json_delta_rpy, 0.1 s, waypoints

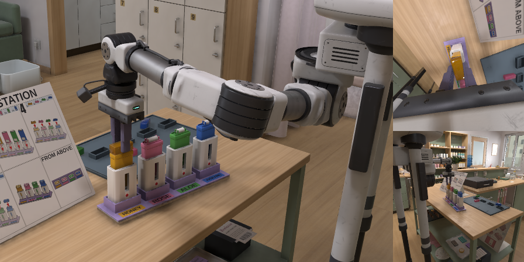R 634 206 173, 0 0 -100, 93 -37 0, 22. Base. Camera 18 1185 702, 37 -84 -39, -91 -42 5

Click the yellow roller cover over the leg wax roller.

{"arm": {"position": {"x": 0.0, "y": 0.1, "z": -10.6}, "rotation": {"roll": -0.2, "pitch": -0.4, "yaw": 0.0}, "grip": 0.00}}
